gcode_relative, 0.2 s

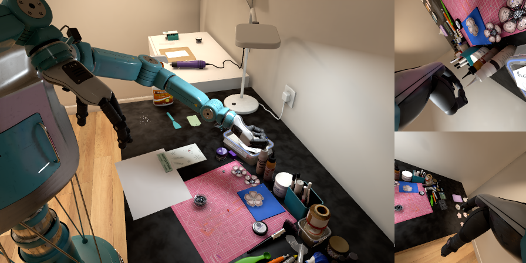R 404 71 443, 0 0 -100, 100 0 0, 96, tips 15 -12 123, 21 106 124, 4 106 125. L 617 566 167, 76 61 -22, -60 79 12, 0, tips 17 -38 106, 19 -53 107, 6 -44 69. Camera 771 -201 754, -40 69 -60, 87 50 0

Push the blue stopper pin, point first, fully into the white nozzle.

T2 G91 G1 X-0.9 Y-0.6 Z9.8 A-2.9 B-1.1 C1.0 S0.0
